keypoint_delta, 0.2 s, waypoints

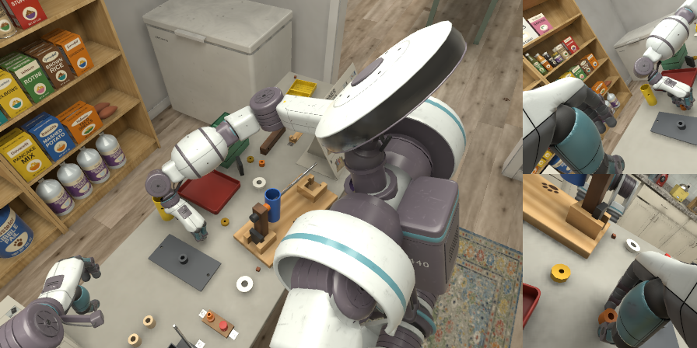R -290 1084 650, 0 100 0, 71 0 -70, 9, tips 21 34 153, 24 74 155, 9 54 84. L -434 755 317, -5 98 21, 33 22 -92, 47, tips 21 -24 153, 33 -91 155, 9 -92 155. Base. Camera 1907, -4 76 65, 100 6 0

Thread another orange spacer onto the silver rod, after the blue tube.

R503469502508500493494500505t501515496i502485495m500500497 L500500500502501496499499504t500500500m500500500 B500500500
